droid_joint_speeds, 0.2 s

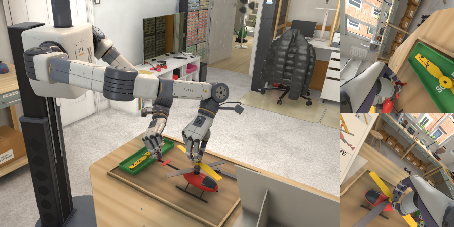R joints 90 22 -103 53 78 -111 148, 636 -294 965, 0 -1 -100, -49 -87 0, 17, tips 14 31 124, 24 64 125, 6 62 125, -10 43 56, -22 42 51. L joints 49 1 -65 83 65 -56 -65, 484 -215 895, 39 -31 -87, 48 87 -10, 0, tips 15 -40 124, 17 -52 126, 6 -45 62, -10 -44 56, -22 -42 51. Torso joints 722. Base. Camera 668 -1157 1521, -14 90 -42, 99 16 3

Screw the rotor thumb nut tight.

[-0.04, -0.54, -0.21, -1.43, 0.76, -0.28, 0.69, 0.98, 0.000, 0.000, 0.000, 0.000, 0.000, 0.000, 0.000, 0.000, 0.000, 0.000, 0.000, 0.000, 0.000, 0.000, 0.000, 0.02, 0.01, 0.01, 0.03, 0.00, -0.03, 0.03, 1.00, 0.000, 0.000, 0.000, 0.000, 0.000, 0.000, 0.000, 0.000, 0.000, 0.000, 0.000, 0.000, 0.000, 0.000, 0.000, -0.019, 0.000, 0.000, 0.00]
